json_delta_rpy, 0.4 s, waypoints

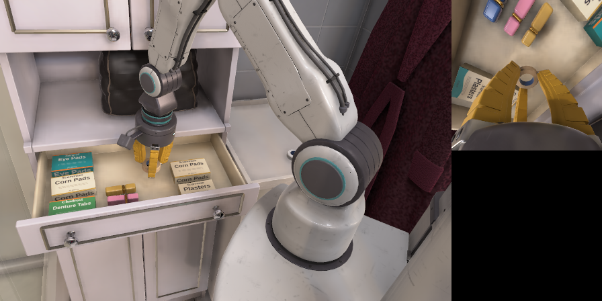R 451 -79 841, 13 -3 -99, 99 11 13, 36. Camera 64 442 1395, 29 -74 -61, -89 -44 11

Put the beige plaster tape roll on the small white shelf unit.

{"arm": {"position": {"x": -102.3, "y": -103.1, "z": 49.1}, "rotation": {"roll": -1.9, "pitch": -9.5, "yaw": -21.1}, "grip": 0.26}}
